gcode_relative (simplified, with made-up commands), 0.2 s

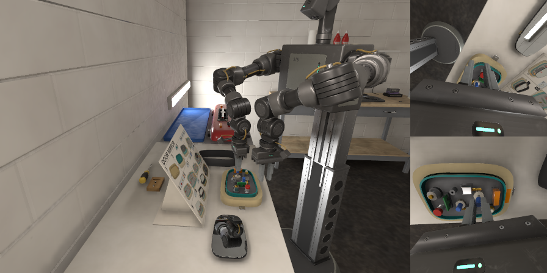R 457 4 94, 0 0 -100, -29 -96 0, 13. L 451 201 147, 1 0 -100, 99 -12 1, 23. Base. Camera 980 870 625, -36 -87 -35, -92 38 0

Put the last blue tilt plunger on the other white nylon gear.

T1 G91 G1 X0.0 Y0.0 Z0.0 A0.0 B0.0 C0.0 S0.3
